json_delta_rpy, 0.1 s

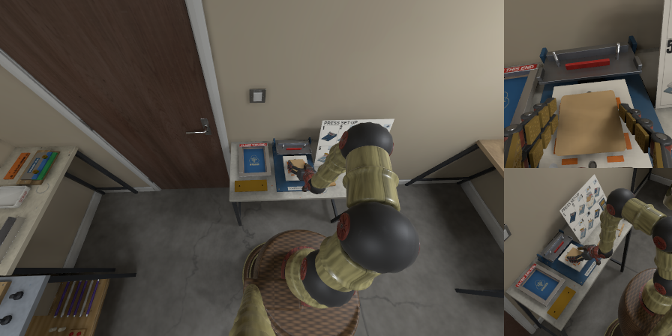R 604 -59 947, 76 12 -64, 7 -99 -10, 92. Base. Camera 44 193 1895, 48 2 -87, 5 -100 0

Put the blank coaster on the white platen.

{"arm": {"position": {"x": -0.5, "y": -0.5, "z": -1.8}, "grip": 0.66}}
